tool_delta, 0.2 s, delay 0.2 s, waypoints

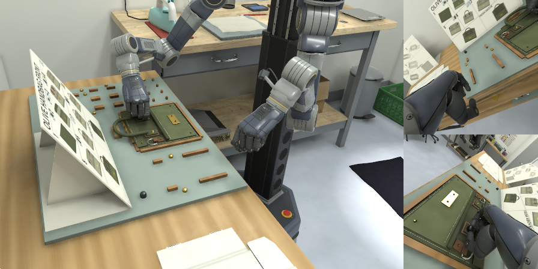R -171 619 1032, 0 100 1, 40 1 -91, 4, tips 16 34 106, 19 60 107, 6 45 69, -10 42 62, -21 41 56. L 149 565 792, 0 100 0, 87 0 49, 10, tips 18 -29 107, 17 -65 108, 7 -43 74, -10 -40 66, -21 -39 60. Base. Camera 640, 2 55 84, 100 -4 0

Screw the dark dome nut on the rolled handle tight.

R501500501500500500505t496498498i503504500m500500500r500500499l500500499 L500500500499500501501t500500500i500499501m500500500r500500500l500500500 B500501500
